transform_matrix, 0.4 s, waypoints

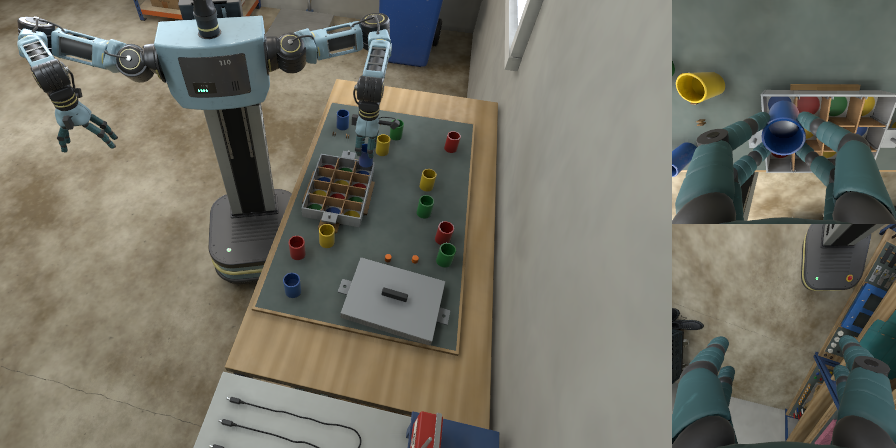R 296 -370 232, 0 0 -100, 0 100 0, 112, tips 19 -66 131, 19 66 131, -19 66 131, -19 -66 131. L 334 440 148, 1 1 -100, 94 -35 1, 27, tips 19 21 130, 19 -22 131, -19 -21 131, -19 20 131. Base. Camera 1359 204 1135, -60 8 -80, 13 99 1
right matrix: -1.000 -0.001 -0.002 0.296 -0.001 1.000 0.001 -0.370 0.002 0.001 -1.000 0.232; gripper: 0.112; thumb: 0.019 -0.066 0.131; index: 0.019 0.066 0.131; middle: -0.019 0.066 0.131; ring: -0.019 -0.066 0.131
left matrix: 0.353 0.936 0.011 0.334 0.936 -0.353 0.008 0.440 0.011 0.008 -1.000 0.148; gripper: 0.027; thumb: 0.019 0.021 0.130; index: 0.019 -0.022 0.131; middle: -0.019 -0.021 0.131; ring: -0.019 0.020 0.131
base: 0.000 0.000 0.000

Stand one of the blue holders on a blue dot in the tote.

right matrix: -1.000 -0.001 -0.001 0.296 -0.001 1.000 0.001 -0.370 0.001 0.001 -1.000 0.232
left matrix: 0.348 0.938 0.002 0.326 0.938 -0.348 0.000 0.436 0.001 0.002 -1.000 0.147; gripper: 0.012; thumb: 0.019 0.011 0.127; index: 0.019 -0.006 0.126; middle: -0.019 -0.004 0.125; ring: -0.019 0.004 0.124
